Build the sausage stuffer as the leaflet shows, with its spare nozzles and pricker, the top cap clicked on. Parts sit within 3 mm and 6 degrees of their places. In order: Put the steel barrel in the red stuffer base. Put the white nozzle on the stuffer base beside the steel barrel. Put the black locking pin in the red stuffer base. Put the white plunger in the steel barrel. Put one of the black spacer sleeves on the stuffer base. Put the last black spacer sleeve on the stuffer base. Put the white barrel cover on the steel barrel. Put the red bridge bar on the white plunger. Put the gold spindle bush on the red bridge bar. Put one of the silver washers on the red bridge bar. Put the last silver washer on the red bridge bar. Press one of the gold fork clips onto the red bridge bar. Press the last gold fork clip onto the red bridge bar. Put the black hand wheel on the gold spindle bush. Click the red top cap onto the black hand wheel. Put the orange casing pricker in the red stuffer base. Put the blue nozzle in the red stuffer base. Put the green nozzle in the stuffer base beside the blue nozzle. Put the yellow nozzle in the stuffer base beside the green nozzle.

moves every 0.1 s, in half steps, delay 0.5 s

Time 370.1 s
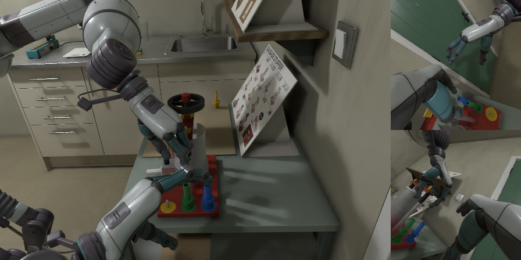C530 R488601348568559544544420540119t521486652i530630654m506630654e337570273 L479591388521597513425508566024t522473653i522412655m509446591e420513509

L500460613497498505500e460500604
L510478616495498506500e460514604
L519494618495498506500e459520600
L525506618497498505500e461528591
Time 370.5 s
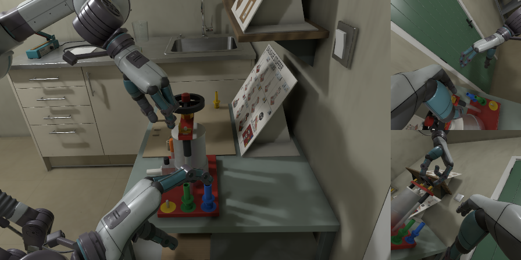C530 R488601348568559544544420540119t521486652i530630654m506630654e337570273 L472573401519598510424508565023t522472653i522412655m508446592e412505526

L528516615497496505500e463534584
L532522614497496505500e463538578
L535530611497496505500e464538569
L537536610497498505500e466540562
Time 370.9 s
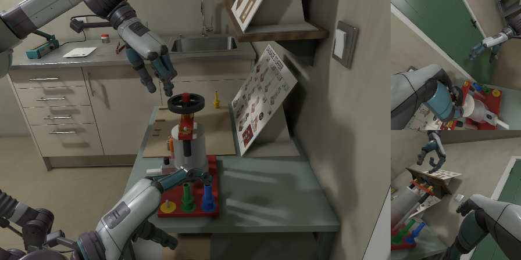C530 R488601348568559544544420540119t521486652i530630654m506630654e337570273 L472565424517598507423509564023t522472653i522412655m508446593e404506548

L538538606497498505500e467540558
L538542606497496505500e469540551
L539544603499496504500e473540543
L539546601499496504500e474536539
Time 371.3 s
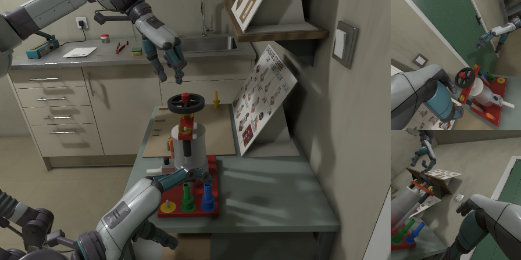C530 R488601348568559544544420540119t521486652i530630654m506630654e337570273 L478568447514599505422508562023t522472653i522412655m508446593e396514564

L541548601499496504500e477536534
L541550601499496504500e478538532
L541550601499496504500e481534527
L540548599497498503500e482534524
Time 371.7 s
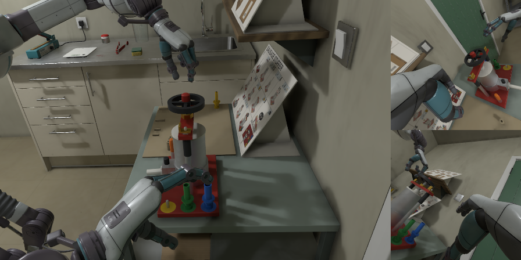C530 R488601348568559544544420540119t521486652i530630654m506630654e337570273 L485577469510599503420506560023t522472653i522412655m508446593e390522575

L541550601499496502500e489534518
L540550599499496504500e493532512
L543548600499496504500e497532509
L541550601e498534509
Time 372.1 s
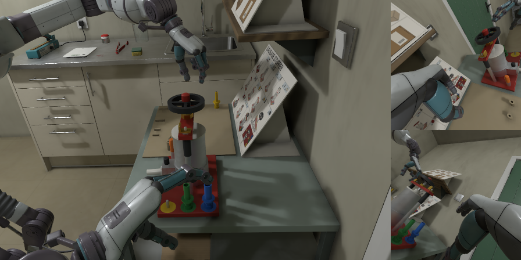C530 R488601348568559544544420540119t521486652i530630654m506630654e337570273 L493586489507600502419504558023t522472653i522412655m508446593e385530581

L543546600499496502500e501528504
L539548597499496504500e506526498
L536546585e511526495
L529540571501498502500
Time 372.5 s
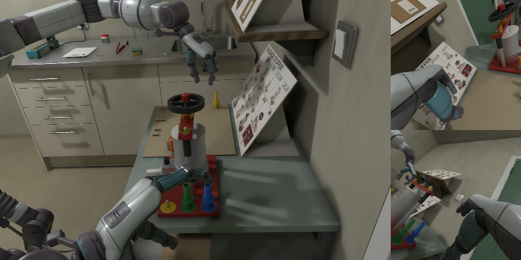C530 R488601348568559544544420540119t521486652i530630654m506630654e337570273 L501596510504600501417502556023t522472653i522412655m508446593e383537585

L517536543
L508532519
L503518503
L500506500
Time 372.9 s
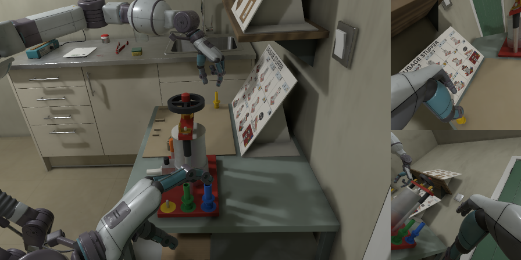C530 R488601348568559544544420540119t521486652i530630654m506630654e337570273 L509606530501600500416501554023t522472653i522412655m508446593e384543585

hold
hold
R500500500 L500500500
hold
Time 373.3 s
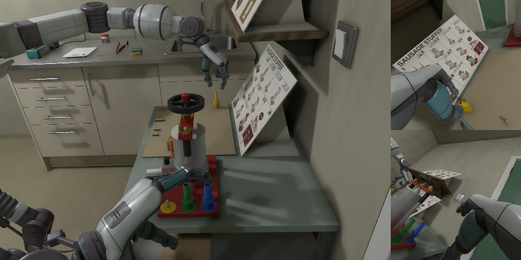C530 R488601348568559544544420540119t521486652i530630654m506630654e337570273 L513613538500600500416500554023t522472653i522412655m508446593e385546584

L500504500t500498500i500503500
L500526500t500495500i501506500
L502548501
L502550501t500495500i501506500e503516497
